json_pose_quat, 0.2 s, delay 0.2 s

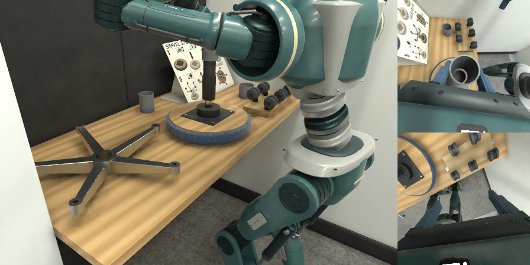R 296 -284 344, 0 0 -100, 0 -100 0, 110. L 402 34 347, -2 -71 -71, -100 2 0, 56. Base. Camera -375 756 507, 68 -58 -45, -65 -76 1
{"right": {"position": [0.296, -0.284, 0.344], "rotation": [0.000, -1.000, 0.000, 0.000], "gripper": 0.110}, "left": {"position": [0.402, 0.034, 0.347], "rotation": [0.274, 0.647, -0.659, 0.267], "gripper": 0.056}, "base": [0.000, 0.000, 0.000]}

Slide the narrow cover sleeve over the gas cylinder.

{"left": {"position": [0.402, 0.035, 0.299], "rotation": [0.274, 0.646, -0.660, 0.271], "gripper": 0.047}}
